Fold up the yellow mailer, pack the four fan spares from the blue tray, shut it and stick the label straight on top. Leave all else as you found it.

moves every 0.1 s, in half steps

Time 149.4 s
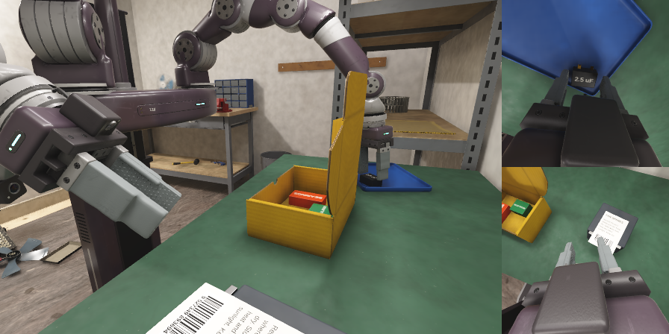C517 R479530307576564495504487401044e430425323 L579560416512599497529493405061e525456438

L498506501
hold
hold
L500498502500500500495
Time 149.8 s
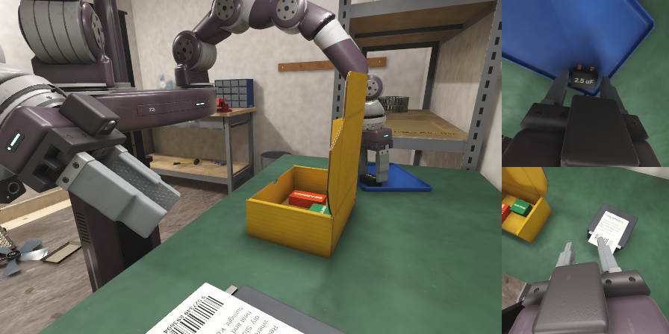C517 R478530307576564495504487401044e430425323 L579561416512599496529493405061e525457438

hold
L500498502500500500495
hold
L498498501500500500495
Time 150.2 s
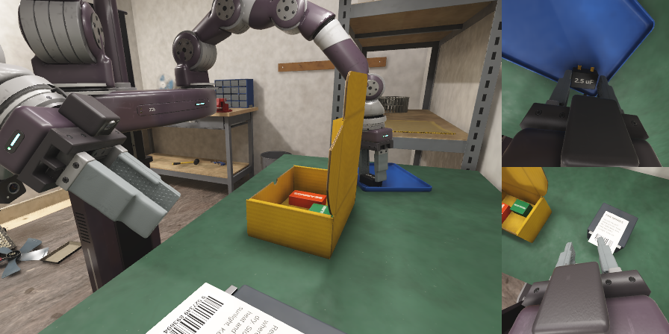C517 R478530307576564495504487401044e430425323 L579561416512599497529493405051e525457438

hold
L500498502500500500495
hold
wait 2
L498494501
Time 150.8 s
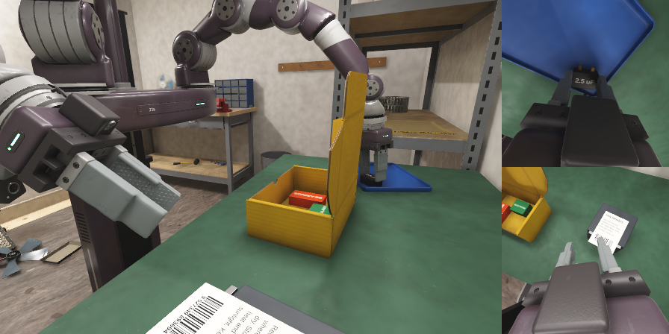C517 R478530307576564495504487401044e430425323 L579561416512599497529493405047e525457438

L498474501
L498452501
L500440502
L497442503
